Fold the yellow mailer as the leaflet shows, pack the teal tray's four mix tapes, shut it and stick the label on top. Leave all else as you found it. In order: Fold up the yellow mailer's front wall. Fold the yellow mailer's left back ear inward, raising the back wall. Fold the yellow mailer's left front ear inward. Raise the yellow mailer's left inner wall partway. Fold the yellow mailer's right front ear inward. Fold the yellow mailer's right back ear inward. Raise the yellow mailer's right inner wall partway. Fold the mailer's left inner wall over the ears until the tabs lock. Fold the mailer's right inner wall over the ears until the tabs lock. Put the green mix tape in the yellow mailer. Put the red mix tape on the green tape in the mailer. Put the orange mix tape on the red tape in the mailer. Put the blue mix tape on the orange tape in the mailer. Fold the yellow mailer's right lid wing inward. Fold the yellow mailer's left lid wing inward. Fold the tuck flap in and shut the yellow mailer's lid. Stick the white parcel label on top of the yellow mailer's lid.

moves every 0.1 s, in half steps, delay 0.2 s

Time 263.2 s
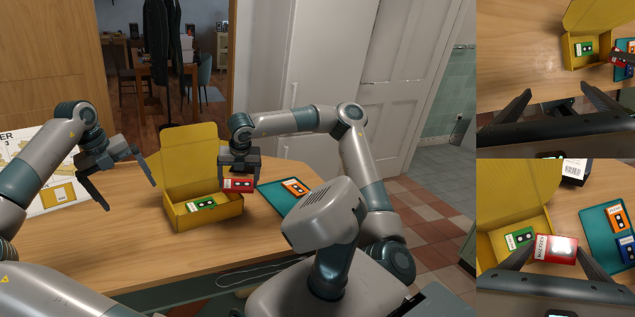C529 R504653473500595530600499505107e588589470 L432632425530594516584466542128e395606339

R394562510503456504500
R439590508503474504500
R473600508
R494592503500496502500
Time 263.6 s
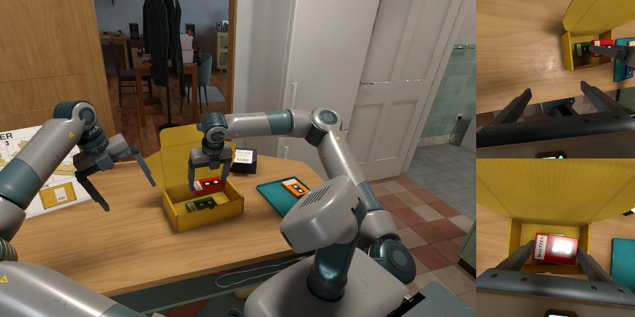C529 R479658475489595528591499541107e571595470 L431632425531594516584466542128e395606339

R502574502
R504546499
hold
hold
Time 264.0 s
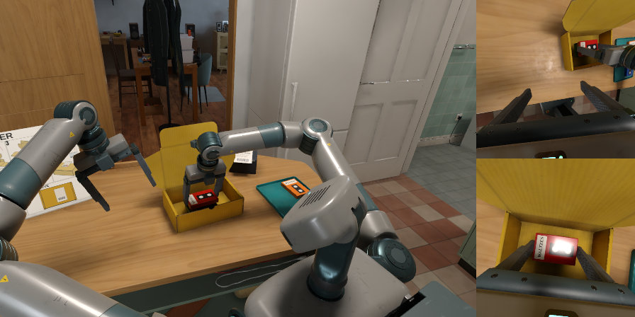C529 R475673476486595528589500546107e568604474 L432632425531594516584466542128e395606339

R504492497500500500510
R505458495500500500503
R509418495e506460485
R524392497500508500510e517442479
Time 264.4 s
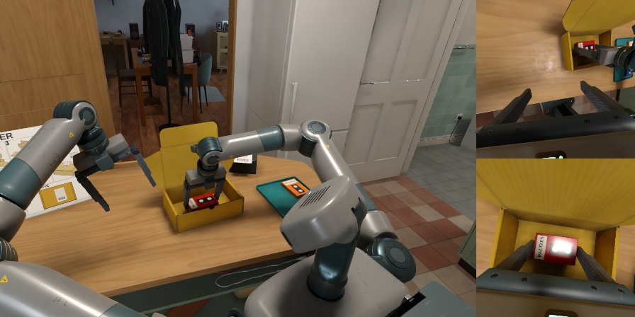C529 R475676476486595528589500546117e568605474 L431632425531594516584466542128e395606339

R547390504500518500500
R584418521500536500500
R618450539500552500500
R644476553500564500500
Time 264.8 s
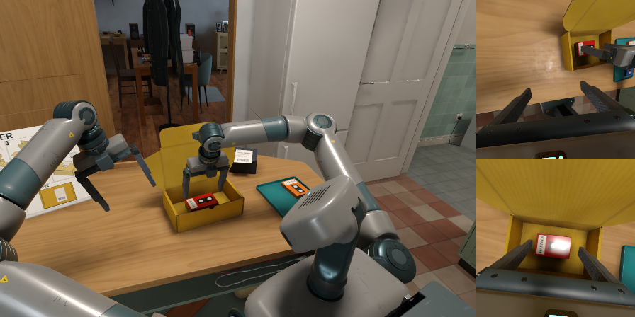C529 R478662476487595528590500543120e571597471 L431632424531594516584466542128e395606339

R655488558500568500500e604488508
R659492557500570500500e606490506
R659494557500572500500e605494502
R661496557500574500500e603504502
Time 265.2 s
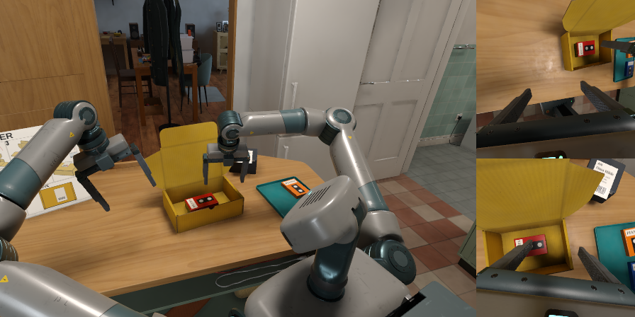C529 R495655482495595531599500517120e586593472 L432632425531594516584466542128e395606339

R659502557500574498500e599510501
R657508560498576498500e595516499
R655514560498576498500
R654518562500576500500
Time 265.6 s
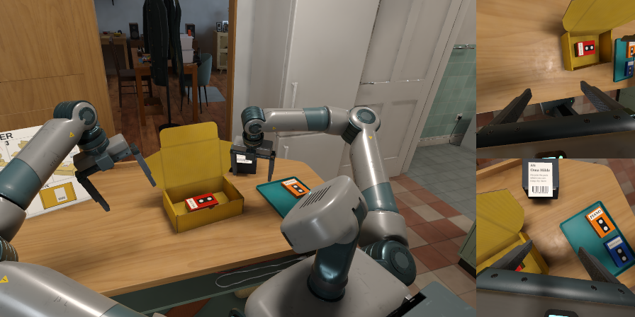C529 R525655492508595530596501471120e604592472 L432632425531594516584466542128e395606339

R653518560502576500500
R653520560502576498500e584530493
R645518555500572498500
R604512538500552498500
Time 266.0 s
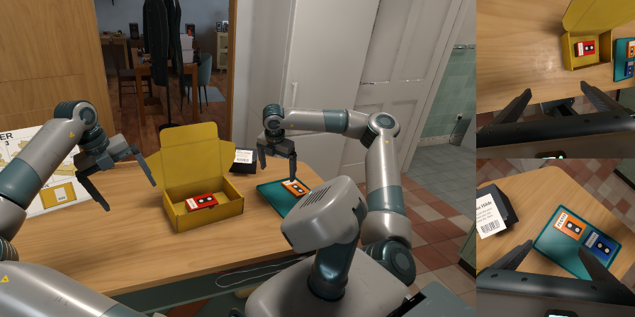C529 R547657501519595524578500437120e621597471 L432632425531594516584466542128e395606339

hold
hold
hold
hold
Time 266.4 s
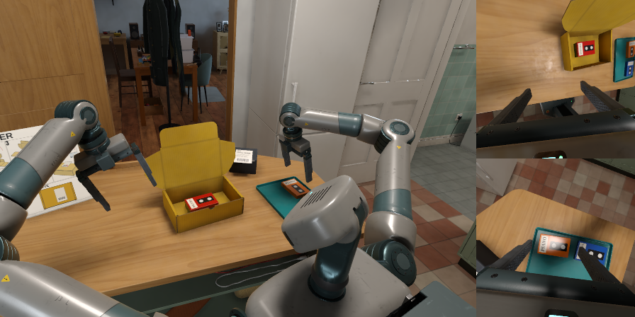C529 R569660509527595515548500413120e631601470 L432632425530594516584466542128e395606339

R502498498
R502520500500500500500
R502558500500502500500
R502586500
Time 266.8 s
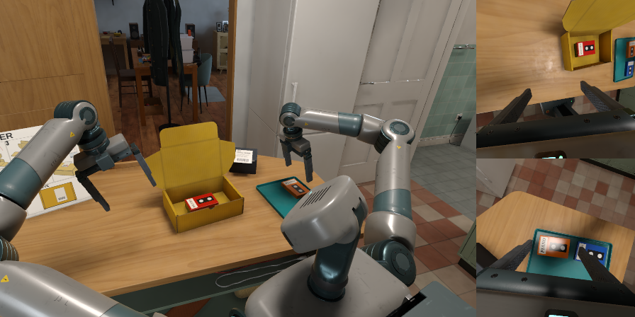C529 R569660509527595515548500412120e631601470 L432632425531594516584466542128e395606339

R502590500500502500500
R502576500e500530512
R500558500e497520508
R500540498
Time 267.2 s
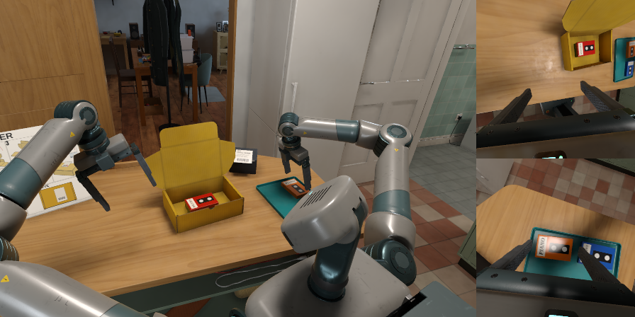C529 R570671509528595514547500412120e632606472 L432632425531594516584466542128e395606339

R500522498
hold
hold
hold
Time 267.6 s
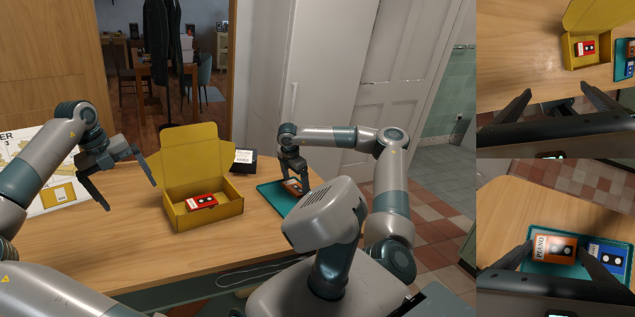C529 R570679510528595514547500412120e632608473 L432632425530594516584466542128e395606339

R500498498500500500488
hold
hold
hold
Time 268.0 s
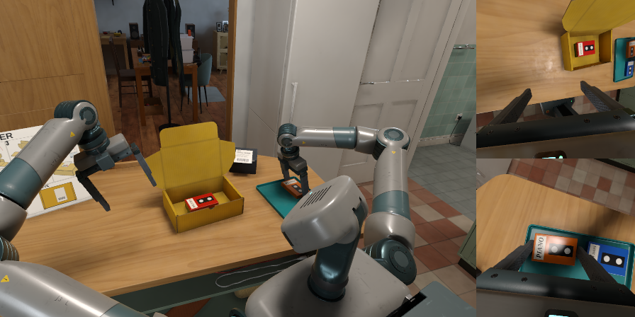C529 R570680510528595514547500412108e632609473 L432632425530594516584466542128e395606339

R502492498500500500490
R502480498
R502458498
R502430498
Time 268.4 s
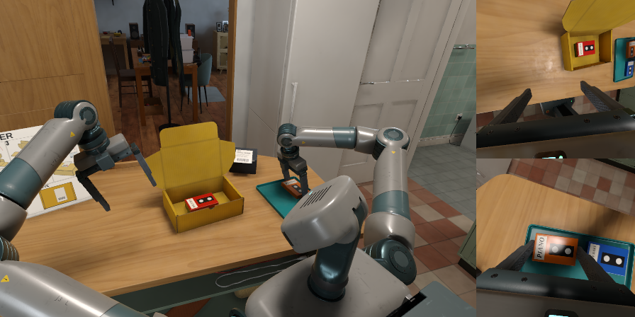C529 R570680510528595514547500412107e632609473 L432632425531594516584466542128e395606339

R500426498
R499446496
hold
hold
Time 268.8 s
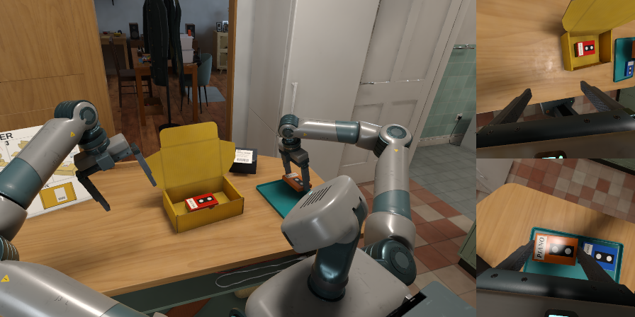C529 R570670510527595514547500412107e632606472 L432632425530594516584466542128e395606339

hold
hold
R461472483500480500500
R421446466500460500500e450462501
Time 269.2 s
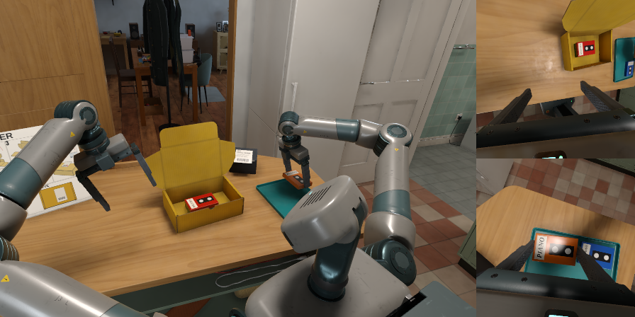C529 R570668510528595514547500412107e631604471 L432632425531594516584466542128e395606339

R380434450502440500500e426450502
R363442442502432500500e415452501
R357458439500428500500e410462504
R354468437498426500500e406468503
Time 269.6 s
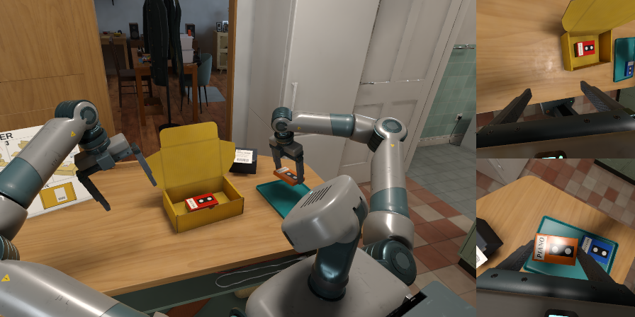C529 R557661505524595520565500424107e625600471 L432632425530594516584466542128e395606339

R352472437498426500500
R350476437498426502500
R349480440500426502500
R347488442500426502500e395494500
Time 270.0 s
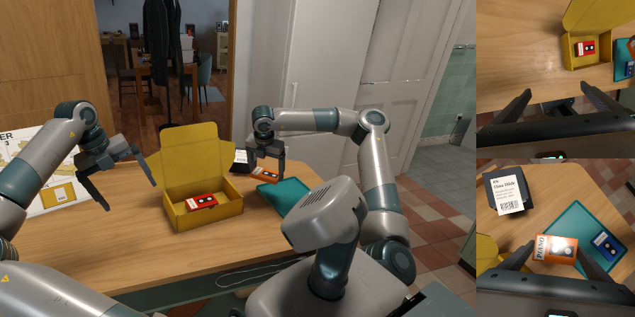C529 R533656495514595528591499458107e610593472 L432632425530594516584466542128e395606339

R345492442500428502500e393498496
R345494442500428502500e390502493
R345494442500430502500e390508491
R349500444500430502500e392514490
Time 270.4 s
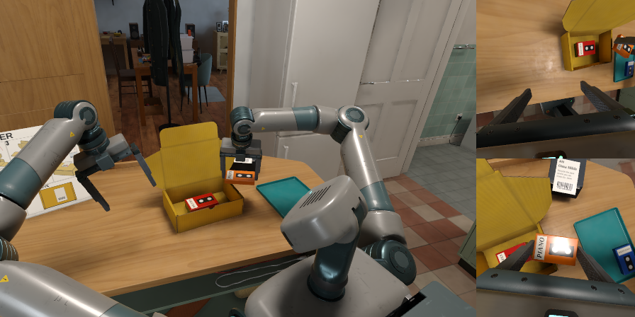C529 R507654486501595531600499498107e593591472 L432632425530594516584466542128e395606339

R366516451500438502500
R392540462500450502500
R431568479500468502500
R465586493
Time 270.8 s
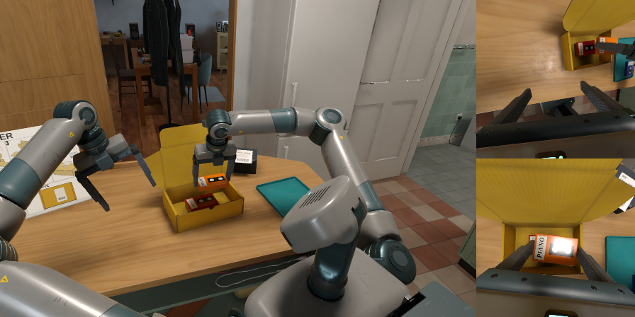C529 R485654479491595529595499532107e575593470 L431632425531594516584466542128e395606339

R490584499500494502500
R500566500
R504540499
hold
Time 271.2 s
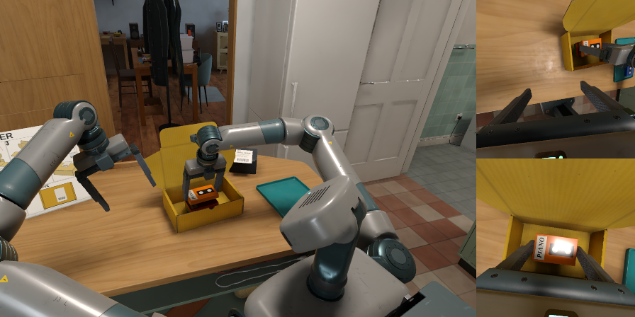C529 R475667476486595528589500546107e568600472 L431632425531594516584466542128e395606339

hold
R504492499500500500510
R508458497500500500503
R515422494500504500505e510458485
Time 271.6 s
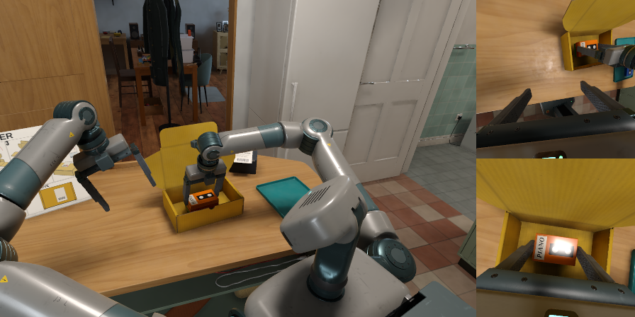C529 R475672476486595528589500546107e568603473 L431632425531594516584466542128e395606339

R543404492500516500500
R578414494500530500500
R621444498500548500500
R650468506500560500500
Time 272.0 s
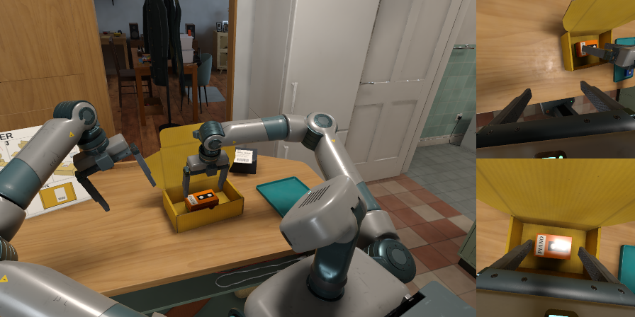C529 R479661475487595528591500542120e570598472 L431632425531594516584466542128e395606339

R669486510500570500500e611474501
R675492509500572500500e615478499
R677494509498574498500e617484496
R676496507498574498500e618492494
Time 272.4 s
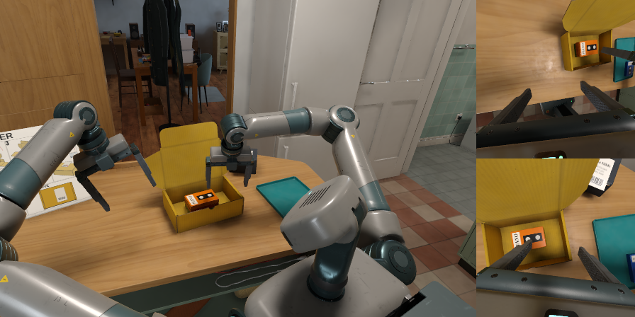C529 R502655476496595531600501510120e585591471 L432632425531594516584466542128e395606339

R677502509498576498500e618502494
R675508509500576498500e620510492
R675512511500578498500e622518490
R675516511500578498500e623526485
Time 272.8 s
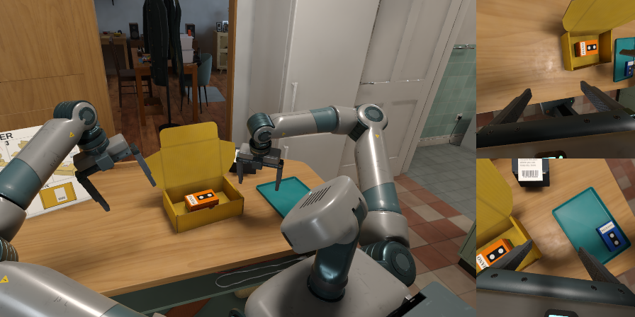C529 R530655477509595530595501468120e606589470 L432632425531594516584466542128e395607339

R675518509498578498500e627534481
R674518507498578498500e628542477
R672518507500578498500e628550473
R662518506500574498500e619554470
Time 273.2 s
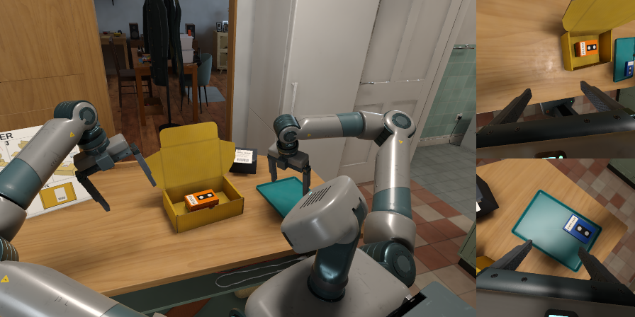C529 R559657478521595523572501431120e627592467 L432632425531594516584466542128e395607339

R618514504500554498500
R565506501
hold
hold
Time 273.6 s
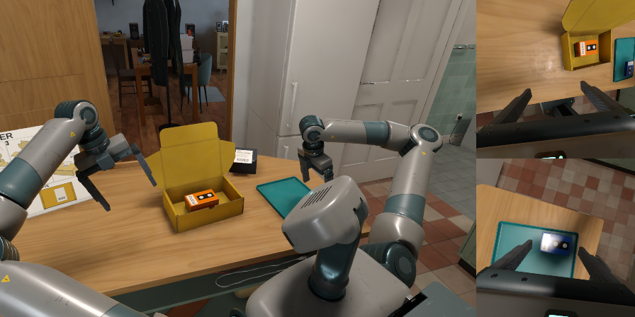C529 R583660479527595513542500409120e647601462 L432632425530594516584466542128e395607339

hold
hold
R504540497
R504576497
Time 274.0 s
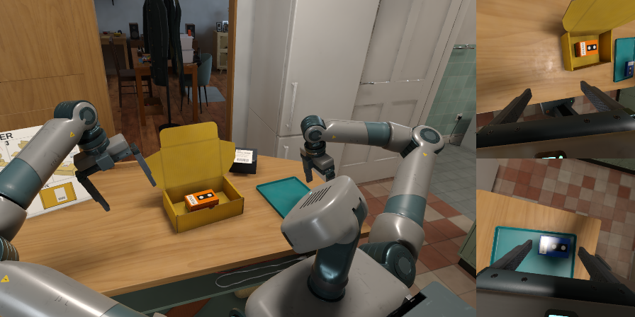C529 R584660479528595512540500408120e649602461 L432632425531594516584466542128e395607340

R504596497
R502586500e500534514
R502566498e499524510
R500550498e497516508
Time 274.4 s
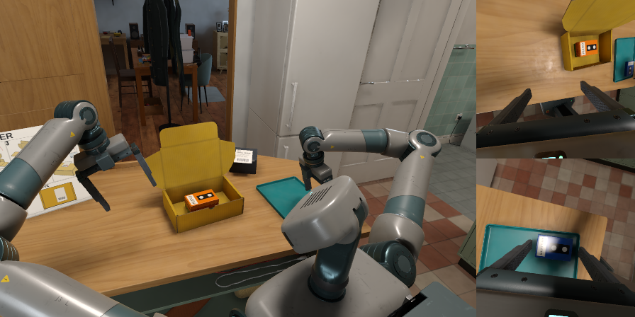C529 R584671479529595512540500408120e649606463 L432632425530594516584466542128e395606340

R500530498
hold
R500504498
hold
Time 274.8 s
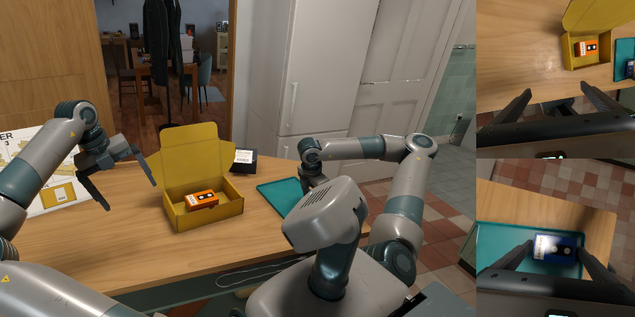C529 R584679479529595512540500408120e649609464 L432632425530594516584466542128e395606339

R502498498500502500488
R502498498
hold
hold
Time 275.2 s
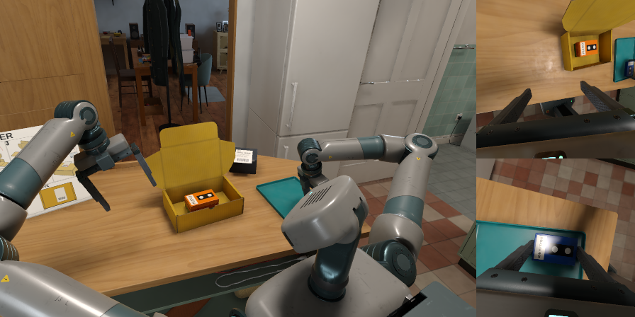C529 R584680479529595512539500408108e649610464 L432632425530594516584466542128e395606340

R500496498500500500489
R500486498
R500472498
R500444498
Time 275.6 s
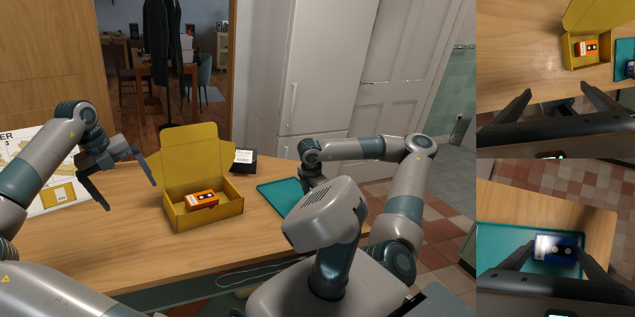C529 R584680479529595512539500408107e649610464 L432632425531594516584466542128e395606340

R502426498
R502434498
hold
R500486498
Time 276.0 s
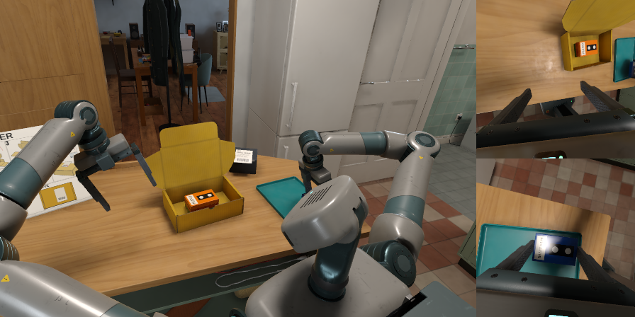C529 R584671479528595512539500408107e650607463 L432632425531594516584466542128e395606340

R500496498
hold
hold
hold
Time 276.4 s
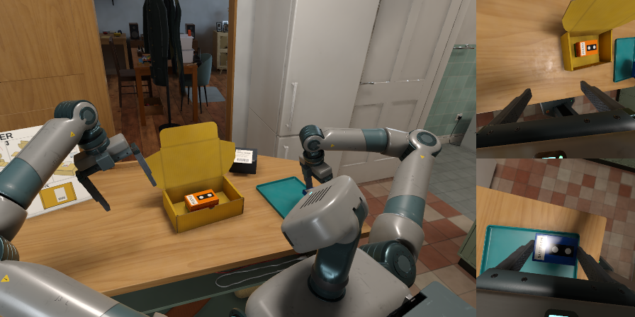C529 R584668479529595512539500408107e649606463 L432632425531594516584466542128e395606340

R455472496500478500500e463466507
R408448494500458500500
R363438490502438500500
R345446489502430500500
R339462487500426502500e374450523
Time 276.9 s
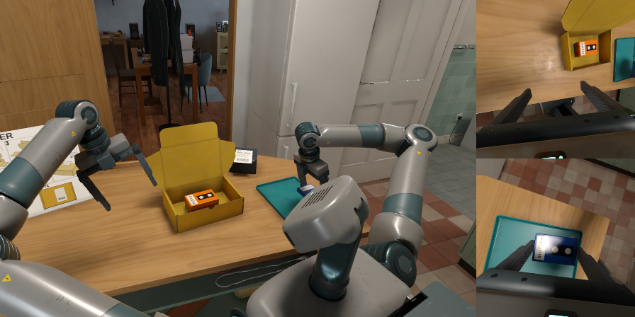C529 R576664479527595515551499414107e645602464 L432632425530594516584466542128e395606340

R337468488500426502500e373458519
R335474488500424502500e373466515
R333474486500424502500e375476513
R331480488500424502500e377488513
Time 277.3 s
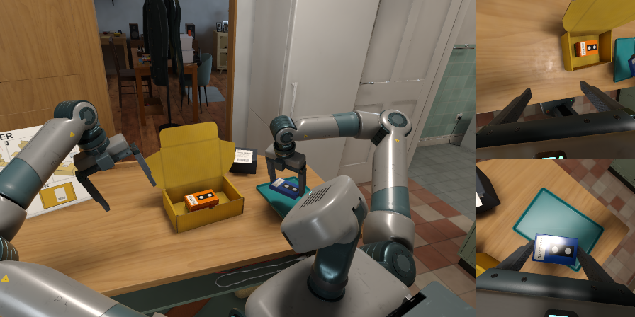C529 R550657478519595525581499442107e624592468 L432632425530594516584466542128e395606340

R331484488500426502500e378496510
R331490490500428502500e378506508
R331492492500428502500e380512506
R331496492500428502500e381518502
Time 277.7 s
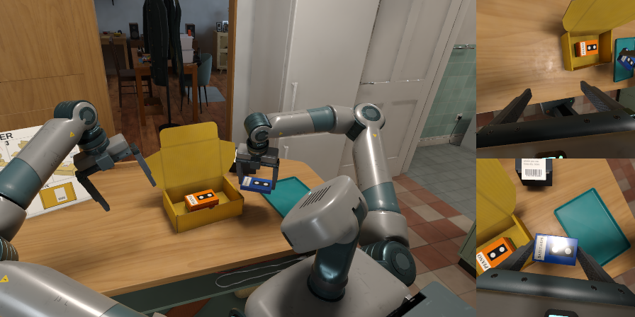C529 R522654477507595530598499481107e604588470 L432632425530594516584466542128e395606339

R334496494500430502500e383522500
R342504493500432502500e389530497
R356516497501440504500e399538499
R393542500503454504500e426544504
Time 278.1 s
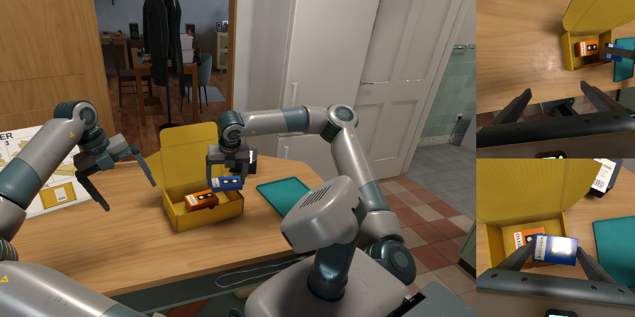C529 R494654476495595530598499521107e584590470 L432632425530594516584466542128e395606339

R432562503503472504500
R470570504
R490562503500494502500
R500540502
